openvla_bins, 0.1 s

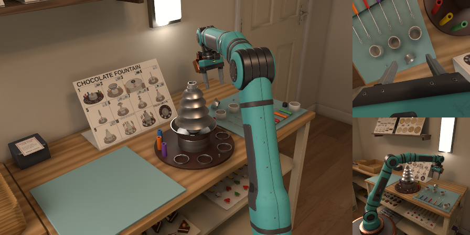R 181 -159 1510, 19 95 25, -86 28 -43, 75. Camera 729, -5 -88 -47

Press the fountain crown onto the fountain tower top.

128 130 132 123 119 118 173
